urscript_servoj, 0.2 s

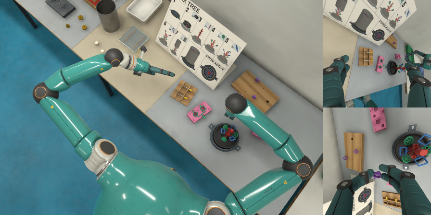R joints 118 62 -65 111 -95 102 85, 528 -147 169, 33 -12 -94, -92 17 -35, 12, tips 0 -16 146, 12 12 146, -12 16 147. L joints 71 99 -30 115 -56 48 -55, 520 210 200, 39 -68 -62, -14 -71 69, 126, tips 0 73 146, 12 -71 147, -12 -72 147. Torso joints 379. Base. Camera 67 -38 1236, 28 16 -95, 46 -89 -1
servoj([2.0634, 1.0885, -1.1275, 1.9345, -1.6596, 1.7748, 1.4773]) # right
rq_move(230) # right
set_thumb([0.000, -0.016, 0.146]) # right
set_index([0.012, 0.012, 0.146]) # right
set_middle([-0.012, 0.016, 0.147]) # right
servoj([1.2437, 1.7254, -0.5315, 2.0142, -0.9861, 0.8428, -0.9543]) # left
rq_move(0) # left
set_thumb([0.000, 0.073, 0.146]) # left
set_index([0.012, -0.071, 0.147]) # left
set_middle([-0.012, -0.072, 0.147]) # left
set_torso([0.379])
set_base([0.000, 0.000, 0.0000])

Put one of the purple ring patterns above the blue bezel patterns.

servoj([2.1138, 1.1659, -1.1412, 2.0222, -1.4449, 1.7563, 1.9150]) # right
rq_move(255) # right
set_thumb([0.000, -0.012, 0.144]) # right
set_index([0.012, 0.013, 0.146]) # right
set_middle([-0.012, 0.010, 0.145]) # right
servoj([1.2384, 1.7222, -0.5256, 2.0140, -0.9908, 0.8452, -0.9510]) # left
